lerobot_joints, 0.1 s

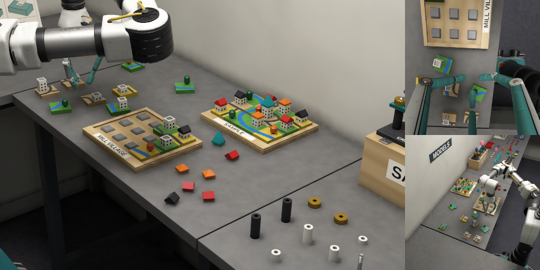R joints 102 44 -82 124 -79 98 109, 367 -99 114, 0 0 -100, -89 46 0, 34, tips 0 -23 200, 20 12 200, -21 12 200. Torso joints 278. Base. Camera -401 -1537 833, 56 67 -48, 77 -63 1
{"j1.pos": 101.8, "j2.pos": 43.8, "j3.pos": -81.6, "j4.pos": 124.4, "j5.pos": -79.3, "j6.pos": 98.3, "j7.pos": 109.1, "grip.pos": 20, "thumb_x.pos": 0.0, "thumb_y.pos": -23.4, "thumb_z.pos": 199.5, "index_x.pos": 20.3, "index_y.pos": 11.8, "index_z.pos": 199.5, "middle_x.pos": -20.6, "middle_y.pos": 11.6, "middle_z.pos": 199.7, "t1.pos": 277.6, "forward.pos": 0.0, "left.pos": 0.0, "turn_left.pos": 0.0}

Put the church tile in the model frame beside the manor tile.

{"j1.pos": 102.5, "j2.pos": 31.4, "j3.pos": -83.1, "j4.pos": 120.3, "j5.pos": -79.8, "j6.pos": 96.5, "j7.pos": 108.3, "grip.pos": 19, "thumb_x.pos": 0.0, "thumb_y.pos": -23.4, "thumb_z.pos": 199.6, "index_x.pos": 20.3, "index_y.pos": 11.9, "index_z.pos": 199.5, "middle_x.pos": -20.1, "middle_y.pos": 11.9, "middle_z.pos": 199.7, "t1.pos": 276.3, "forward.pos": 0.0, "left.pos": 0.1, "turn_left.pos": 0.0}
